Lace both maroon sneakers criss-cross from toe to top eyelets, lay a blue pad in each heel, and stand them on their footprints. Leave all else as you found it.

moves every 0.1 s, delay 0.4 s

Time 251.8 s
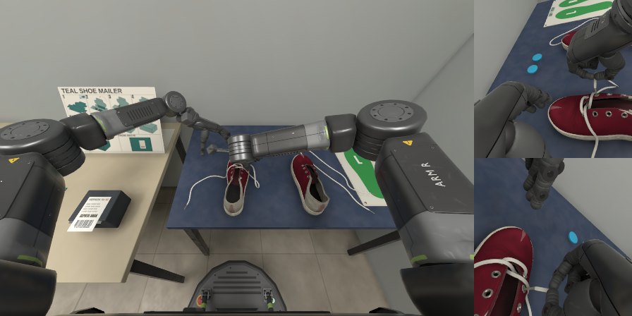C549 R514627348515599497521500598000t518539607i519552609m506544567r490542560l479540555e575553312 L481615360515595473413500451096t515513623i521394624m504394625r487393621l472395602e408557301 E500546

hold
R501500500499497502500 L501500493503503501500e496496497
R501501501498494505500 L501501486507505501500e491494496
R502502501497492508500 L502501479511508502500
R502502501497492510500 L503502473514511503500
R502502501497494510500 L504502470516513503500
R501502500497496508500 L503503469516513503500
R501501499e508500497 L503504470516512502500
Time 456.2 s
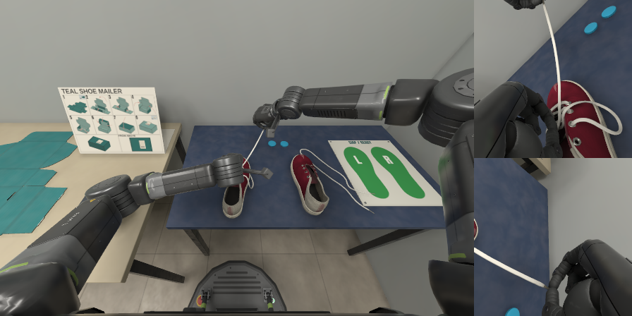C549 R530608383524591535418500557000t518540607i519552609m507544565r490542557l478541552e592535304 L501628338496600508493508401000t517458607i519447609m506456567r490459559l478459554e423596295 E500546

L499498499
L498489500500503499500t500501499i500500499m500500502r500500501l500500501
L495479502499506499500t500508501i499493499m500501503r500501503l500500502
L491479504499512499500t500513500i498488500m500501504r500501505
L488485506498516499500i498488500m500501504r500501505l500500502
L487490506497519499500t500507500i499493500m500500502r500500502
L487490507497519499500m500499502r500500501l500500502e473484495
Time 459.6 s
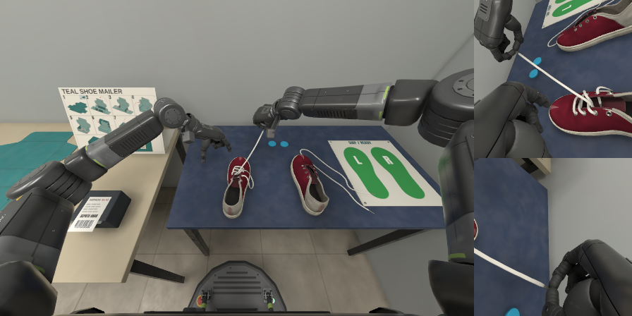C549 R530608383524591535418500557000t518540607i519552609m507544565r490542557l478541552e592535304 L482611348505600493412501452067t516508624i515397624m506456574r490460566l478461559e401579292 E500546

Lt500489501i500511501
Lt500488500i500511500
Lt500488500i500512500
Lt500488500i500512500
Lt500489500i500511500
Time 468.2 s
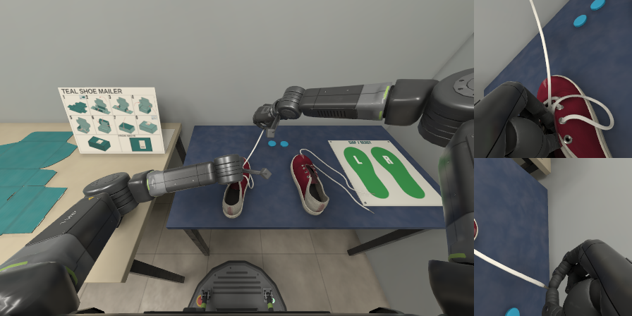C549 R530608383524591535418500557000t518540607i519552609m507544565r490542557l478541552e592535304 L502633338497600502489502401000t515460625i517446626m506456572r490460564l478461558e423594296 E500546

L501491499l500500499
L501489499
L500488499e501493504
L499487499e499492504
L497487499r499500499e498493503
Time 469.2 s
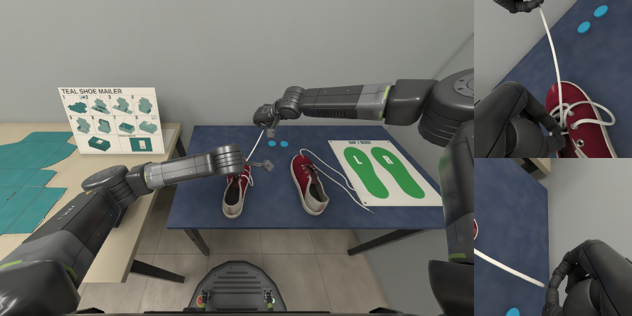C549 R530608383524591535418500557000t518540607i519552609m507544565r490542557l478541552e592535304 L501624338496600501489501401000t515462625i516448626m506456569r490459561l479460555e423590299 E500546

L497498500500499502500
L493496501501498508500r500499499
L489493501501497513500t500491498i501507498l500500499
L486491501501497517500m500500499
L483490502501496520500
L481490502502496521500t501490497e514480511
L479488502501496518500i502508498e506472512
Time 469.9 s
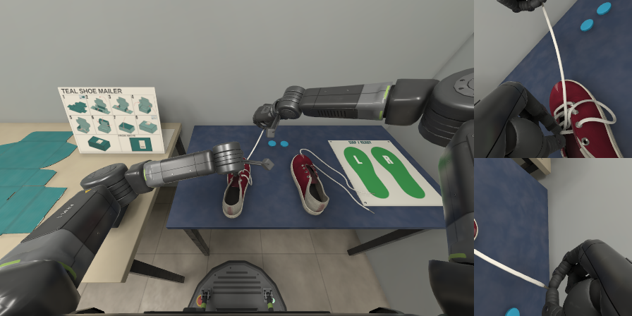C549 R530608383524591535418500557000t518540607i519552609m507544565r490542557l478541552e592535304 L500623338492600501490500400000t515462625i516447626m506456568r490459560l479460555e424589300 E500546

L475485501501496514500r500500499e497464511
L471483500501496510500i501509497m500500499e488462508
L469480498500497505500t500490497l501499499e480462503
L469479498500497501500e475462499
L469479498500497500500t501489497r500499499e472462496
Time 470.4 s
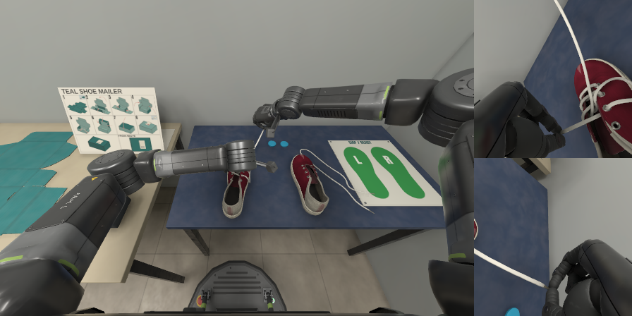C549 R529608383524591535418500557000t518540607i519552609m507544565r490542557l478541552e592535304 L490619339461592501496500400000t515461626i517447626m506456567r490458560l478460554e429580305 E500546

L469479498500497500500m500500499e473461494
L468479497499497500500i502510497e474461491
L471480497499497500500t501489496r500500499l500500499e475463489
L474482498e479469488
L479486498500499500500e483476489
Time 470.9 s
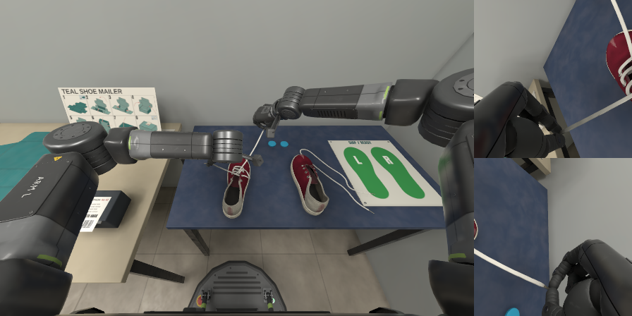C549 R530608383524591535418500557000t518540607i519552609m507544565r490542557l478541552e592535304 L475610339453588499502501400000t515461625i516447626m506456566r490458559l479459553e420561306 E500546

L484489499e488481491
L489492499e490488493
L490492500
L492493499
hold
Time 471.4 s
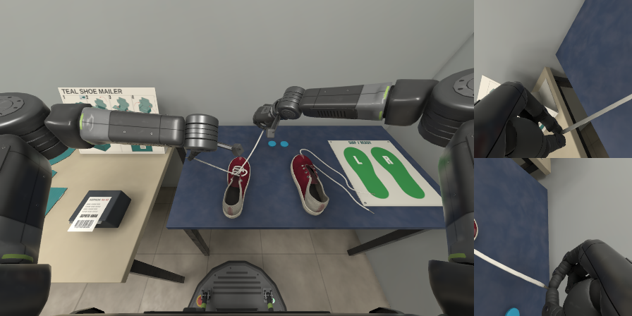C549 R530608383524591535418500557000t518540607i519552609m507544565r490542557l478541552e592535304 L461601338453588497506500400000t515461625i517448626m506456565r490458558l478459552e408544301 E500546

hold
hold
hold
hold
hold
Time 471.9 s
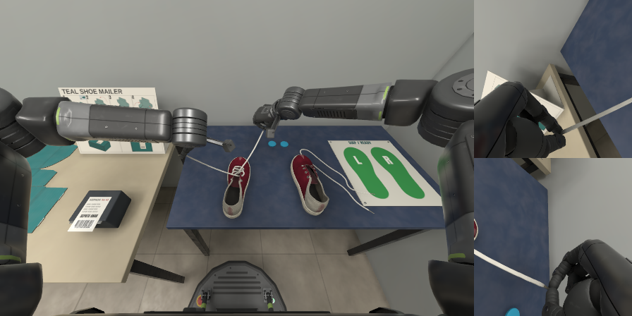C549 R530608383524591535418500557000t518540607i519552609m507544565r490542557l478541552e592535304 L457598338454589497506500400000t515461625i517448626m506456565r490458557l478459552e404541298 E500546

L501499499
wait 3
L497497499
L495496499
L493494499
L494494499
L493494499
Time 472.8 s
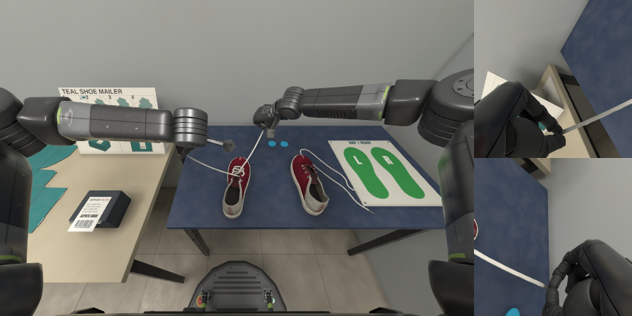C549 R530608383524591535418500557000t518540607i519552609m507544565r490542557l478541552e592535304 L457598338453588497506500400000t515461625i517448626m506456565r490458557l478459552e405541298 E500546

L494495499
L496496499
hold
hold
hold
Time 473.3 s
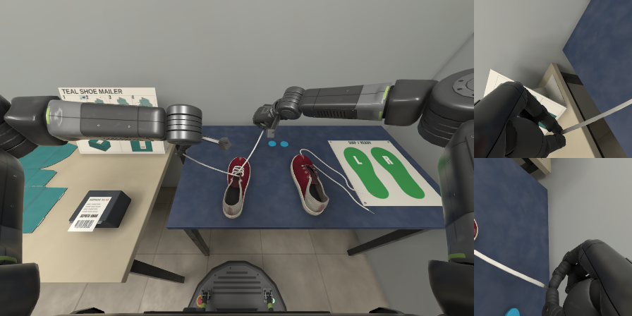C549 R530608383524591535418500557000t518540607i519552609m507544565r490542557l478541552e592535304 L454596337453588497506500400000t515461625i517448626m506456565r490458557l478459552e402540296 E500546

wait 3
L506512499500500503500
L513527500500500505500
L520541500500500507500e531517521
L523547500500500508500
L525551499500500509500
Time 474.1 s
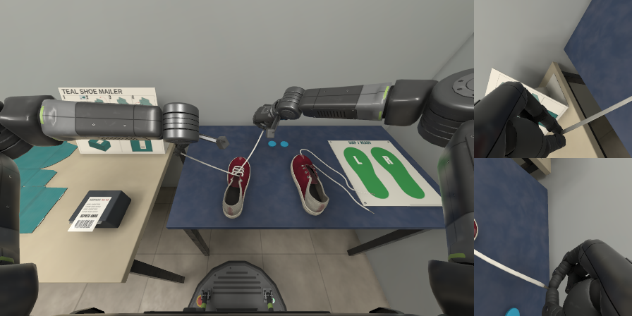C549 R530608383524591535418500557000t518540607i519552609m507544565r490542557l478541552e592535304 L453595337453588497506500400000t515461625i517448626m506456565r490458557l478459552e401540295 E500546

L522551498500499508500
L508551497501497505500e528531510
L492548495501494502500
L483539494501490497500
L482529493501486494500
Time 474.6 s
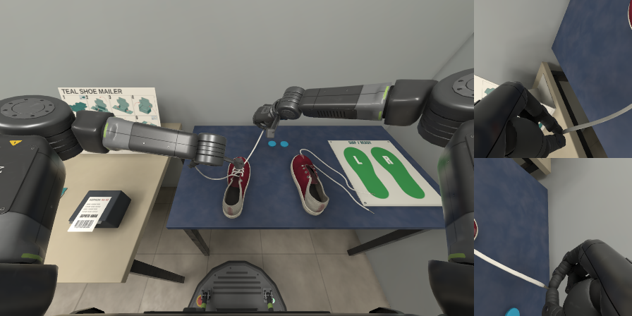C549 R530608383524591535418500557000t518540607i519552609m507544565r490542557l478541552e592535304 L462615338443582496507500400000t515461625i517448626m506456565r490458557l478459552e416549305 E500546

L487518493502483493500
L493510493502482494500
L496507493502481495500e502505500
L497506493502481496500e506498502
L497506493502481496500e507495503
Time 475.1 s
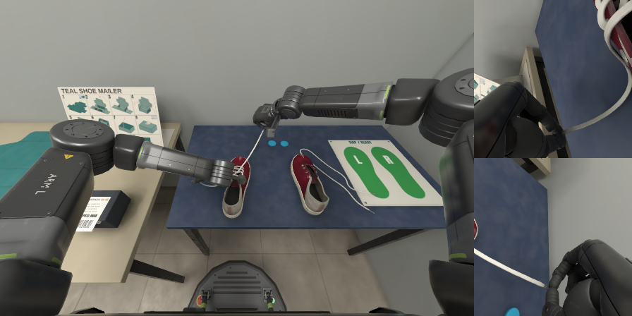C549 R530607383524591535418500557000t518540607i519552609m507544565r490542557l478541552e592535304 L460636335443582489520501402000t515461625i517448626m506456565r490458557l478459552e421563306 E500546

L498505494503481496500e507494503
L498505494503480496500e506495503
L499504494503480496500e506495502
L499505493503481496500e505496502
L498504494503481497500e505495502
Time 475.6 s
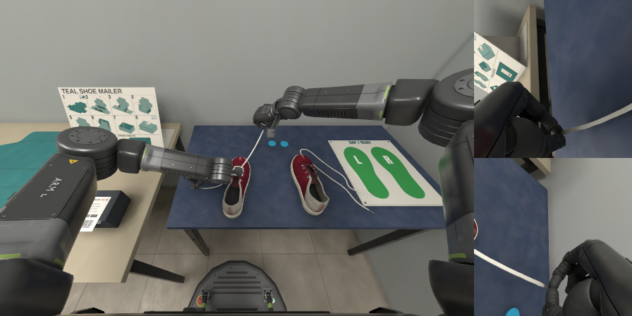C549 R530608383524591535418500557000t518540607i519552609m507544565r490542557l478541552e592535304 L458641332456587476550501414000t515461625i517448626m506456565r490458557l478459552e422566306 E500546

L498504495503481497500e502501501
L499503496504481497500e500504499
L499503496504481497500e501502500
L499502497505481498500e503497501
L500502498505481498500
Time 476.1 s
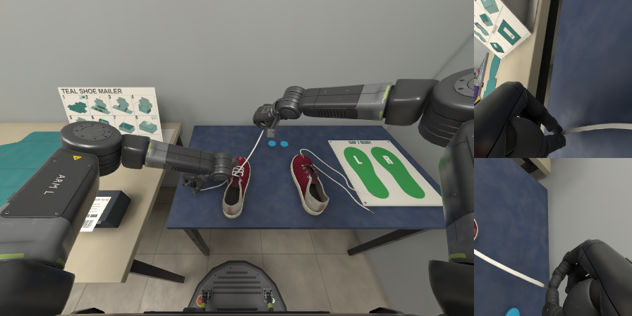C549 R530608383524591535418500557000t518540607i519552609m507544565r490542557l478541552e592535304 L458644329472591468576501435000t515461625i517448626m506456565r490458557l478459552e424563307 E500546

L500501498505481498500
L499501497504482498500
L498501495503485499500
L498502491502490499500
L497503487i501509497
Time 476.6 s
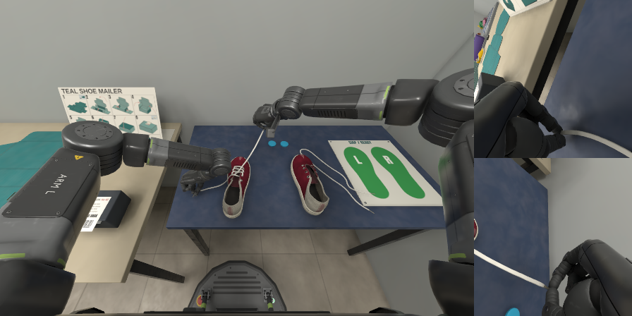C549 R530608383524591535418500557000t518540607i519552609m507544565r490542557l478541552e592535304 L458646328487594469593501464000t515461625i517448626m506456565r490458557l478459552e425564307 E500546

L498503489t500493497i500505498m500500502r500500502l501500502e497500499
L499501495500500500500t500500499i499497500m500500506r500500504l501502503
Lt500505499i498488501m500501508r500503505l500501504
Lt500505499i499488500m500500507r500502506l500501503
Lt500505499i498487499r500501505
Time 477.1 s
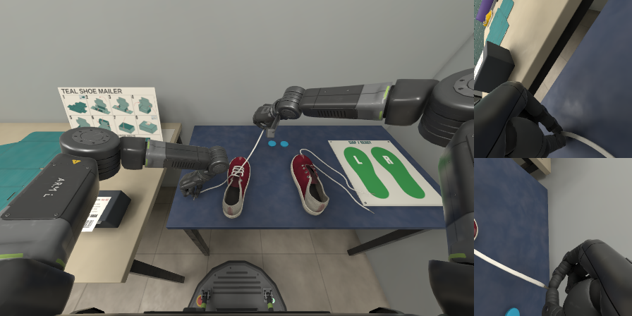C549 R530608383524591535418500557000t518540607i519552609m507544565r490542557l478541552e592535304 L458648324495596471599501486000t515461625i517448626m506456565r490458557l478459552e422567306 E500546

Lt500503500i499492498l500500502
Lt500501500i500497499
Li500501500l500500502
Lt500499500i500502500
hold
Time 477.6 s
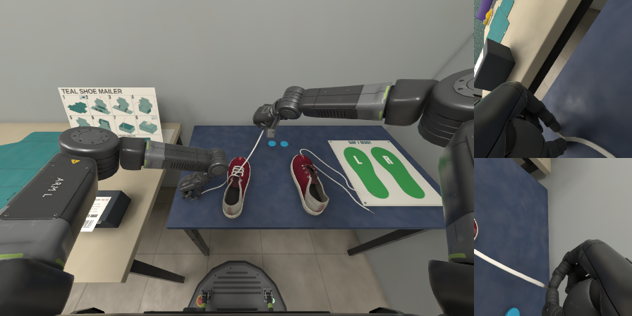C549 R530608383524591535418500557000t518540607i519552609m507544565r490542557l478541552e592535304 L458648324495596471599501486004t515467624i516440626m506456574r490460565l479460557e422566306 E500546

hold
Ll501500501
hold
R500501495500502500500 L500492499500502500500
R501505489500506500500 L501479498500505500500e500480503
R503510481500511500500 L501472498500509500500e500470503
R504515474500516501500 L501473498500515500500e500472502
R504518469500519501500 L502478499500519499500e498479500
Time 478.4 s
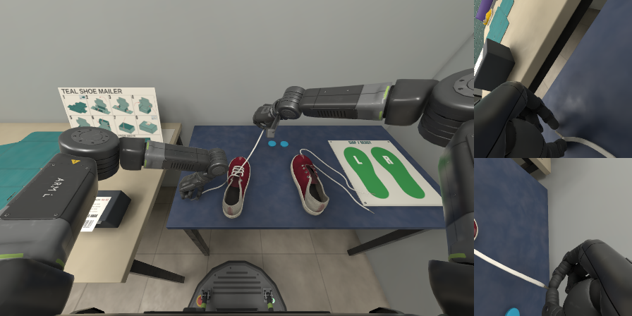C549 R530608383524591535418500557000t518540607i519552609m507544565r490542557l478541552e592535304 L458648324495596471599501486005t515468624i515438625m507456574r490460566l479461559e422566306 E500546

R504520467500520501500 L502482500500520499500
R504518468500521501500 L503484502500520497500
R504519468499521501500e496510504 L504486503500520496500
R504519468499521501500e496509504 L505488503500520495500
R505519467500520501500e493510505 L505489504501520495500
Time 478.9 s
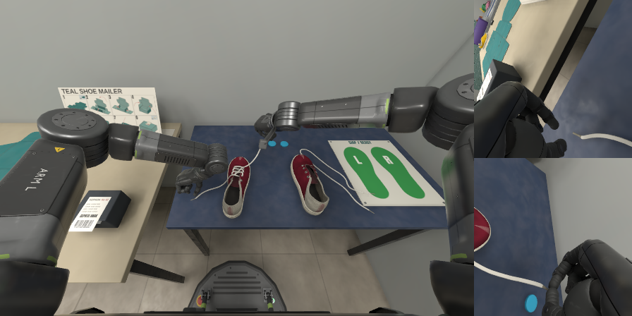C549 R531614373530591528431500573000t518540607i519552609m507544565r490542557l478541552e595537304 L458638323490596473594500467005t515468624i515438625m507456574r490460566l479460560e421555307 E500546

R505519467500520501500 L506491505500520494500
R505519467499520501500 L507492506500520493500e484496493
R505519469499521501500 L507493506500519493500e484497493
R504517472500521501500 L506492506500519493500e484497492
R504514476500520501500 L506492506500519494500
